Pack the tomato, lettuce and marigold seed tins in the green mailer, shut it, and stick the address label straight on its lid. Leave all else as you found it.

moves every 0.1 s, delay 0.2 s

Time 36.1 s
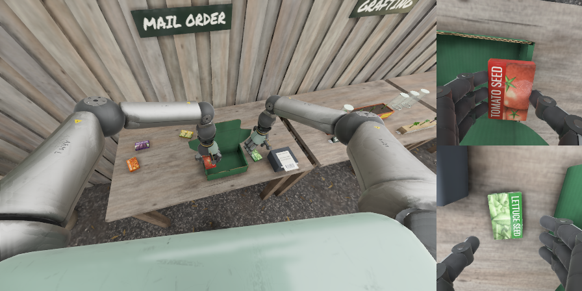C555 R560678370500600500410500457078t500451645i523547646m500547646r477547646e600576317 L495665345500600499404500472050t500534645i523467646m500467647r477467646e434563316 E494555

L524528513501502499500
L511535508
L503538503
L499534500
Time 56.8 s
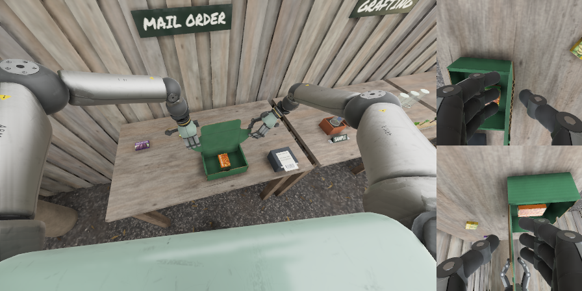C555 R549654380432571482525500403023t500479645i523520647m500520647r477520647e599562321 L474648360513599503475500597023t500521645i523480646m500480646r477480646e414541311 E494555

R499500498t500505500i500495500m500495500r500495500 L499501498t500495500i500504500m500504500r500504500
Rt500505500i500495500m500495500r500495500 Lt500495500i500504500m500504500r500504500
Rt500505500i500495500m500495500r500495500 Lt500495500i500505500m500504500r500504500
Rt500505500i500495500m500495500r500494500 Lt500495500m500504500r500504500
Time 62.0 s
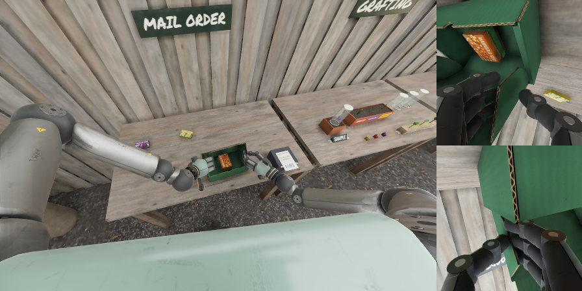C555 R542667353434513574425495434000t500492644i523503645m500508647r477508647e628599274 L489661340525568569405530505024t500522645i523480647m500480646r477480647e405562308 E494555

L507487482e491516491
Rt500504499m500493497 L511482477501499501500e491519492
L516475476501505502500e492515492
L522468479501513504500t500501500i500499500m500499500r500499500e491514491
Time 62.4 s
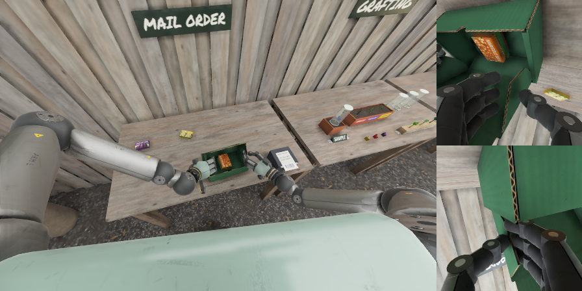C555 R542667353434513574425495434000t500492644i523503645m500508647r477508647e628599274 L491657334524568569405530504024t500522645i523480647m500480646r477480647e402565305 E494555

L526461484502522506500t500505500i500496500m500495500r500495500
L529457489502529508500t500508500i500492500m500492500r500492500
L529455495502533510500t500511500i500490500m500489500r500489500
L525456501500533513500t500512500i500488500m500488500r500488500
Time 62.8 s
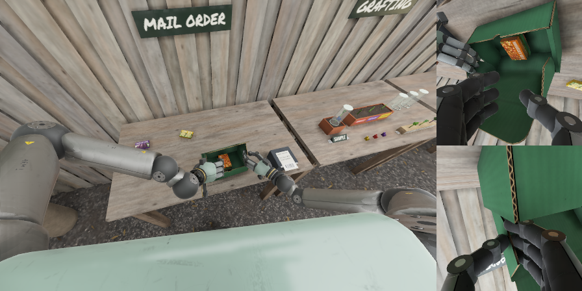C555 R542668353434513574425495434000t500491644i523503645m500508647r477508647e628599274 L502642327536569563407523528028t500524645i523478647m500478646r477478647e399570303 E494555

L516460514497530518500t500512500i500489500m500489500r500489500e521438516
L505465529496525522500e524438512
L498472541494521525500e532446510
L496482546493518528500r500498500e547457512
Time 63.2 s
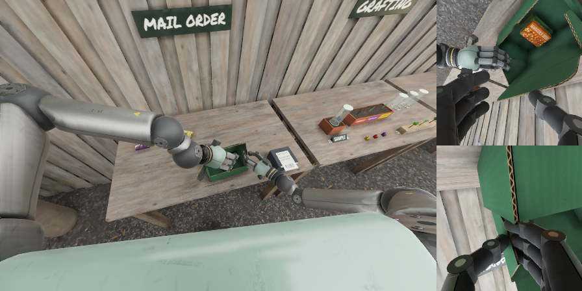C555 R542667353434513574425495434000t500491644i523503645m500508647r477508647e628599274 L512624330544579542427505568053t500536645i523465647m500465646r477465647e405550309 E494555

L500499545493517529500e563471514
L504514541493516528500i500499500e574483512
L507523532494514525500
Rt500504499m500494498r500493497 L508524520496511519500
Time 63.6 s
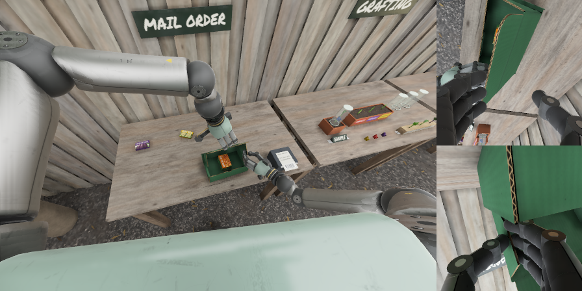C555 R542668353434513574425495434000t500491644i523503645m500508647r477508647e628599274 L511620349517596524451488586059t500539645i523463647m500463646r477463647e425532314 E494555

Rt500501500m500498499r500497499 L506522504498507512500
Rt500499500m500501500r500499500 L504517492500504506500
Ri500501500r500500499 L502511489
Rt500499500i500502500m500501500r500501499 L501506491501500501500
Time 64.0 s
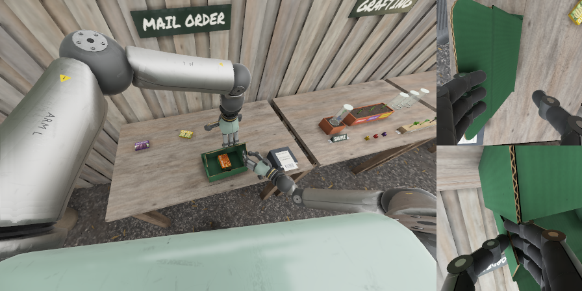C555 R541668353434513574425495434000t500491645i523503645m500508647r477509648e627599273 L513630354496599516468483593059t500539645i523462647m500463646r477463647e451532316 E494555

Rt500499500m500501500 L501503494
Rt500497500i500504500m500503500r500503500 L501501496500500500500r500499500
Rt500493500i500508501m500506500r500507500 L500500498
Rt500489500i500512501m500509499r500510499 Lr500498500
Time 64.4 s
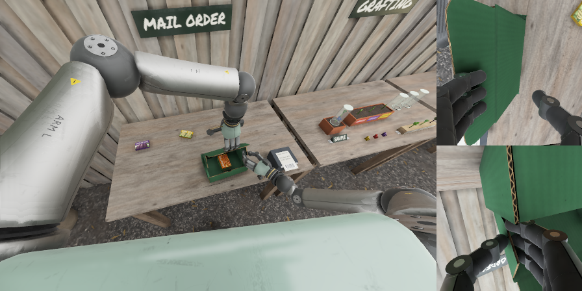C555 R542668353434513574425495434003t500489645i523504645m500510647r477510647e627599273 L515633352494598517469482593059t500539645i523462647m500463646r477463647e454533316 E494555

Ri500512501m500509499
Ri500509501m500506500r500505500
L499500498
Lr500498500
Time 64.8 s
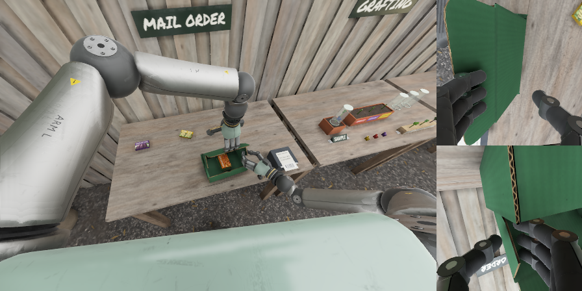C555 R542668353434513574425495434020t500480645i523516646m500518646r477519646e627599273 L515633352495598517469483593059t500539645i523462647m500463646r477463647e454534316 E494555

Ri500502500
R499500499i500501500
hold
R499499499
R501499497500499500500 L498499499t500503500i500497500m500497500r500495500
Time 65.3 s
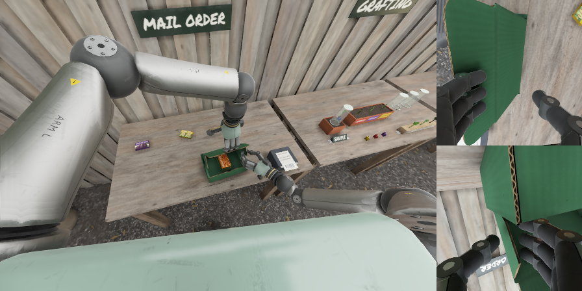C555 R542668353434513574425495434024t500478645i523520646m500520647r477520647e627599273 L515633352495598517469483593059t500539645i523462647m500463646r477462647e454534316 E494555

R504500493500497500500 L498499500
R508501488499493498500 L498499501m500497500r500495500
R515498486497487493500 L498499501500499500500t500504500i500496500m500496500r500493500
R522493490494482488500 L499500500t500503500i500497500m500497500r500495500
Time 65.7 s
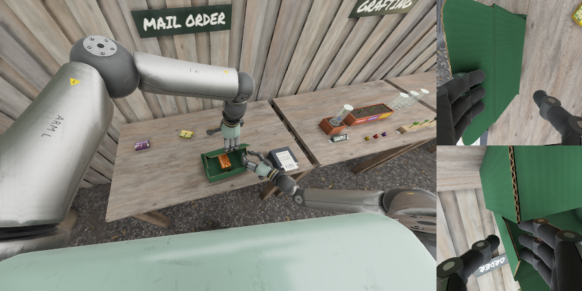C555 R543668351432514572427495432024t500478645i523520646m500520647r477520647e628598273 L515633352495598517469483593063t500541645i523460647m500461646r477459647e454534316 E494555

R527488497491479482500 L500504497t500506500i500495500m500494500r500492500
R528483505489477478500 L501508492t500502500i500498500m500498500r500496500
R525483512488476476500 L502515486501499500500t500505500i500496500m500496500r500493500
R518484520490476477500 L503521481t500502500i500498500m500498500r500495500
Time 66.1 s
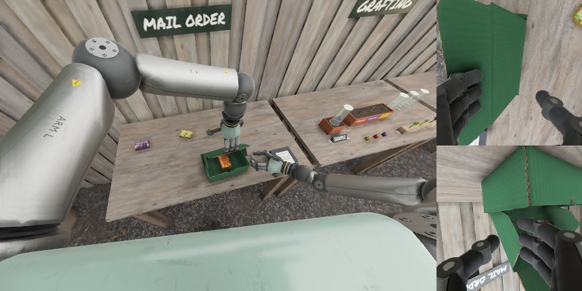C555 R551666348421531553444499417024t500478645i523520646m500520647r477520647e637582274 L515634352494599516468483593069t500544645i523457647m500457646r477455647e454534316 E494555

R503490533495479480500 L503527478500499500500t500505500i500495500m500495500r500491499
R486498545500483484500 L503530479t500502500i500498500m500498500r500495499
R473503554504485488500e458505561 L504534480t500505500i500495500m500495500r500492499
R467506556506486490500e448504563 L505536482t500502500i500499500m500499500r500495500
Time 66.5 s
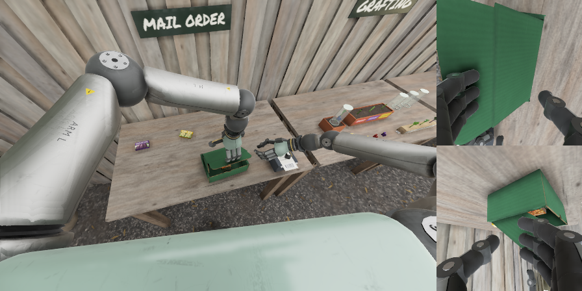C555 R558662359425563519477502403024t500478645i523520646m500520647r477520647e637569283 L517644344494598517466483593078t500548645i523453647m500453647r477451646e454540317 E494555

R466507555507487490500 L504537485501500500500t500505500i500496500m500496500r500492500
R465508549507488491500 L502536488502500501500t500501500i500499500m500499500r500496500
R459510537507488491500 L502534491t500504500i500496500m500496500r500493500
R452512524508488491500 L501531494502500500500t500502500i500498500m500498500r500497500e505529497
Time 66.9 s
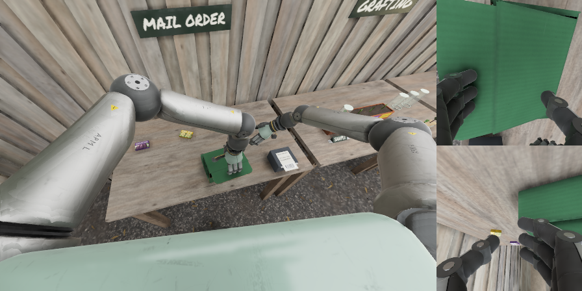C555 R545666382431572510499512401024t500478645i523520646m500520647r477520647e616571308 L519660337494598517466482592084t500552645i523450647m500450647r477446646e459550316 E494555

R447515509508489492500 L500522497t500505500i500495500m500495500r500494500e502525497
R442517499507488492500 L498514499t500502500i500498500m500498500r500498500
R447518492506490492500 L497506502500501500500t500505500i500495500m500496500
R453519489506491493500 L497502504499501500500t500502499i500498500m500499500r500503500
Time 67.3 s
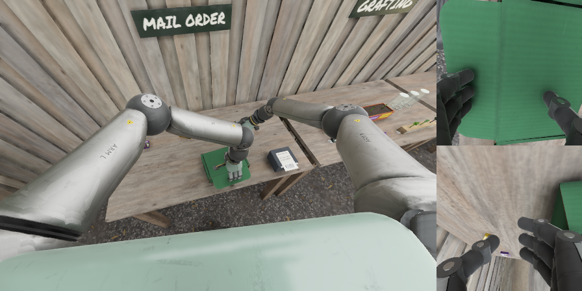C555 R524673391439579505519521404024t500478645i523520646m500520647r477520647e591574322 L520672335494598518466481592092t500555645i523446647m500445647r477441646e461561315 E494555

R467516487504494496500 L496494504499500500500t500506499i500496500m500496500r500500501
R479513484502497498500 L497485503t500503499i500498500m500499500r500501500
R489509485 L498473501499500499500t500506500i500495500m500495500r500498500
R495505488 L500464498497500499500t500507500i500494500m500494500r500493500
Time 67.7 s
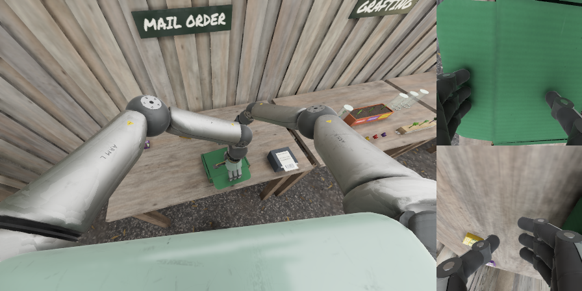C555 R507681387445583504532526409024t500478645i523520646m500520647r477520647e575577325 L520671337494599516466483593099t500558645i523441646m500441646r477441647e461562315 E494555

L501466493496500499500t500510500i500493500m500491500r500489500
L503475487496500499500t500508501i500491500m500492500r500489500
R499499498 L503487486497500499500m500494500
L503495488498500499500t500505500
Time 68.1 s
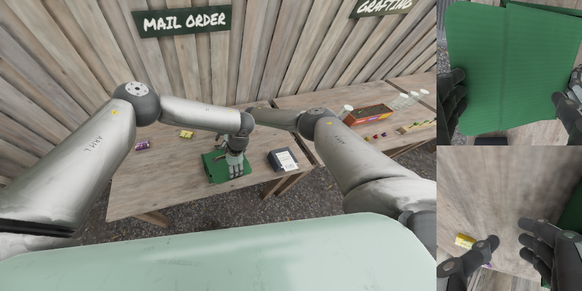C555 R505683383445584504533526409024t500478645i523520646m500520647r477520647e576578325 L520658335496599511466488593115t500566645i523435647m500434646r477433647e457554317 E494555

L502499492
hold
hold
hold
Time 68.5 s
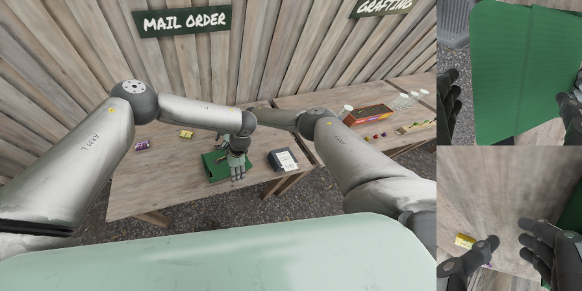C555 R505683383445584504533526409024t500478645i523520646m500520647r477520647e576578324 L522656331497600509466491594125t500572645i523429646m500429646r477428647e457553317 E494555

Re500504501 L499504499499500500500
L498509499
Rm500501499 L498515498499500499500
L498520499498500499500
L498522500
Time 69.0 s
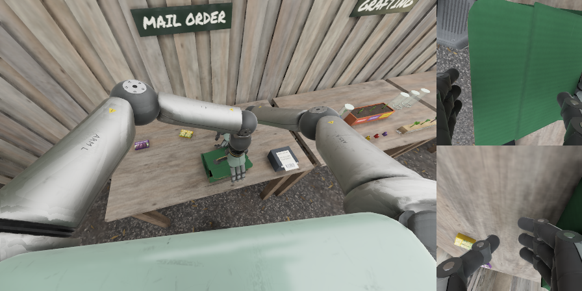C555 R505681383445584504533526409024t500478645i523520646m500520647r477520647e577577325 L522657331497600508466492594126t500573645i523429646m500429646r477428647e457554317 E494555

Rm500500501 L498519502
L497513504502500500500
Rm500500501 L496508505503500501500
L496504507505500502500
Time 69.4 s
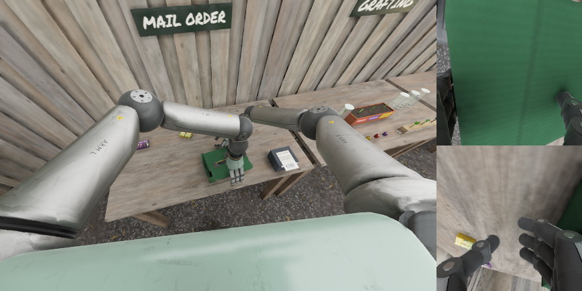C555 R505681383445584504533526409024t500478645i523520646m500520646r477520647e577577325 L521666332498600506466494594126t500573645i523429646m500429646r477428647e458560316 E494555

L495500510507500502500r500501500
Rm500502500 L493496514509499503500
Rm500504500 L491494518510499503500m500501501r500503501
Rm500507500 L490493522510499503500m500503502r500505502
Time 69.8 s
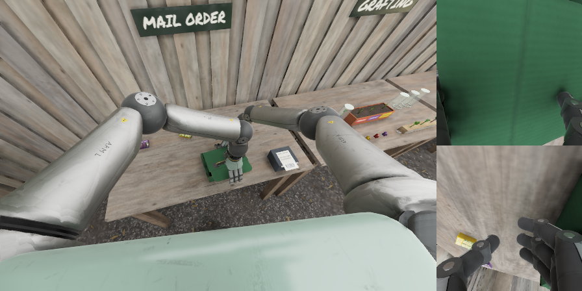C555 R505681384445583504533526409020t500478645i523520646m500516646r477520647e577577325 L520668335495599513467486593126t500573645i523427646m500428646r477426646e459560316 E494555

Rm500510501 L488493528510499503500i500506503m500505503r500507503
Ri500504501m500514502 L486494532508499503500i500508504m500509504r500510504
Rm500516502 L486497532505498502500i500509504m500511504r500511504
Ri500502500m500514501 L490499526503499501500i500507503m500508503r500508503
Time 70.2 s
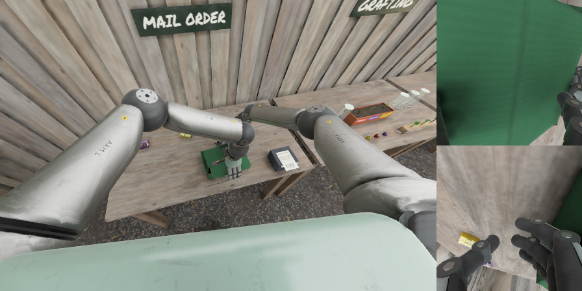C555 R505680386445583504534527410014t500478645i523517646m500511645r477520647e575577325 L518665341492596526468473591126t500573645i523424644m500422644r477423644e461558316 E494555

Rm500511501 L491500521
L493500514i500503501
L496500507500499500500i500501500r500501501
Rm500503500 L500498497498500499500i500500499m500501500
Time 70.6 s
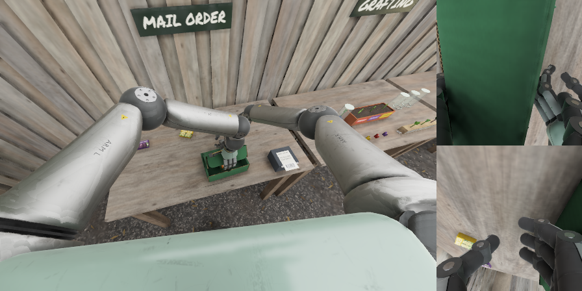C555 R505681384445584503534525409027t500478645i523520647m500523647r477520647e576577325 L514665352489595530468468589124t500573645i523432648m500432648r477432648e460557316 E494555

Rm500502500 L503494488497500499500i500498499m500499500r500499500
Rm500501500 L505489480495499498500i500497499e499493501
Rm500499500 L508484473493499497500t500498500i500499499m500497499r500498499
Rm500498500 L509479471492500497500t500494500i500503499m500497499r500497499
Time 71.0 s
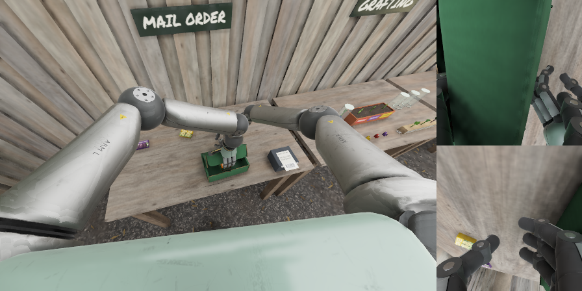C555 R505681384445584503533525409029t500478645i523521646m500525647r477520647e576577325 L514665352490596528468470590122t500573645i523433648m500433648r477432648e459557316 E494555

Rm500498500 L509474473491500497500t500491500i500507499
Rm500498500 L506467480492500498500t500489499i500509499m500498499
Rm500498500 L502462489494500498500t500490500i500510500e495472500
Rm500497500 L499462498495500498500t500492500i500511500e497462498
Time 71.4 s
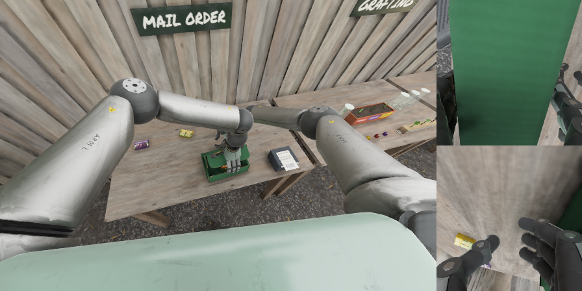C555 R505681383445584504533526409027t500478645i523521646m500523647r477520647e577577325 L518656341494598517466482592121t500568645i523435647m500429647r477429647e457552317 E494555

L496467505496500499500t500495500i500511500e498465497
L496476508496500499500t500495500i500512500e497479498
L496488507t500496500i500512500e498491499
L497495504t500496500i500511500
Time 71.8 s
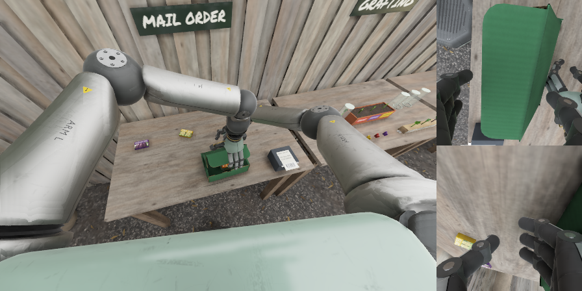C555 R505681383445583504533526409025t500478645i523521646m500521647r477520647e577577325 L518640339497600509466490594112t500558645i523448647m500428647r477429647e455537316 E494555

Lt500496500i500505500
Lt500496500i500504500
Lt500496500
Lt500496500
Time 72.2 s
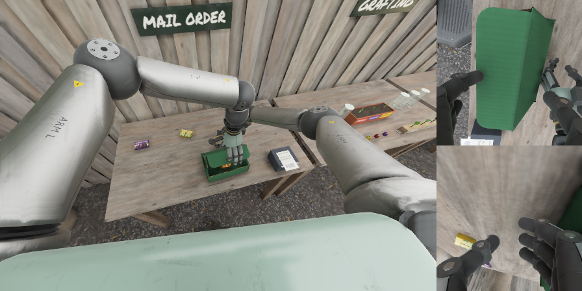C555 R505681383445583504533526409024t500478645i523521646m500520647r477520647e577577325 L518637342497600507466493594108t500554645i523460647m500428647r477429647e454535316 E494555

Lt500496500
Lt500496500
hold
Lt500497500
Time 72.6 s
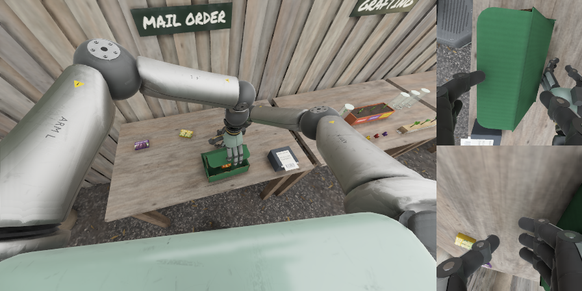C555 R505681383445583504533526409024t500478645i523521646m500520647r477520647e577577325 L518637342497600507466492594103t500549645i523461647m500428647r477429647e454535316 E494555

hold
Lt500498500
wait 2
Lt500499500
Lt500499500
Lt500502500
Lt500507500i500502500m500502501r500501500
Lt500503500i500504500m500504501r500503501
Lt500506500i500501500m500503500r500503500
Lt500500499i500499500m500506500r500505500
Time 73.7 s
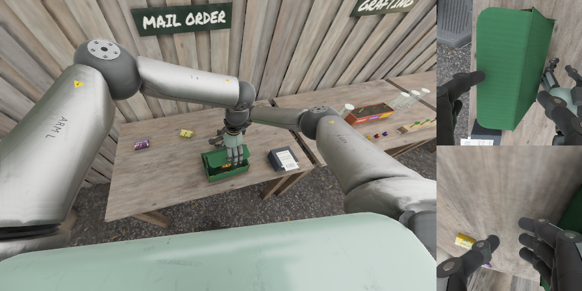C555 R505681383445583504533526409024t500478645i523521646m500520647r477520647e577577325 L518637342497600507466492594101t500547645i523462647m500429647r477429647e454535316 E494555

Lt500496500m500508499r500508499
Lt500494500m500510499r500510499
Lm500510499r500510499
Lt500496500m500510500r500510500
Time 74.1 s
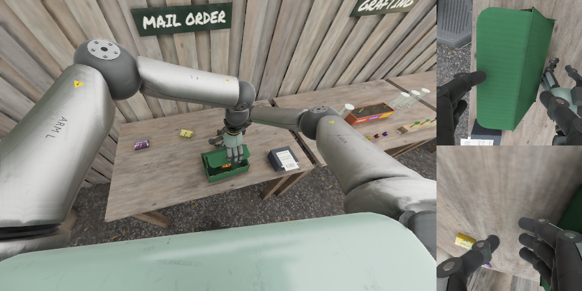C555 R505681383445583504533526409024t500478645i523521646m500520647r477520647e577577325 L518637342497600507466492594093t500548645i523462647m500437647r477437647e454535316 E494555

Lt500497500m500511500r500511500
Lt500496500m500512500r500511500
Lt500495500m500512500r500512500
Lt500505500m500501500r500501500
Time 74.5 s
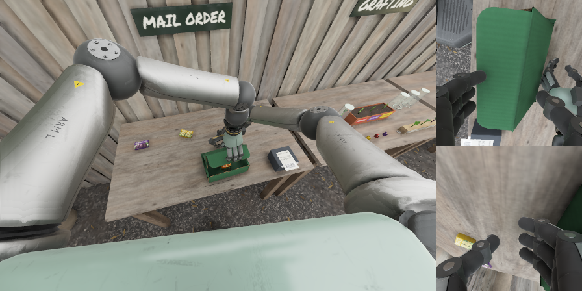C555 R505681383445583504533526409024t500478645i523521646m500520647r477520647e577577325 L518637342497600507466492594079t500545645i523462647m500448646r477448647e454535316 E494555

Lt500499500i500502500m500503500r500503500
Li500499500m500502500r500502500
Lt500496500i500499500m500505500r500505500
Lt500496500i500499500m500505500r500505500
Lt500498500i500501500m500501500r500501500
